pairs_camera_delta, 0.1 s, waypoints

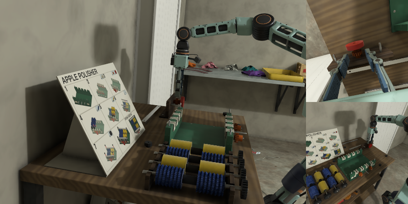R 127 -51 1477, -7 97 23, -23 21 -95, 50. Base. Camera 400, 7 -97 -23

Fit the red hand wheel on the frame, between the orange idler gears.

position x=-3 y=+39 z=+10 rotation rx=+0.1 ry=+0.2 rz=+0.0 | base forward=+0 left=-1 turn_left=+0.0
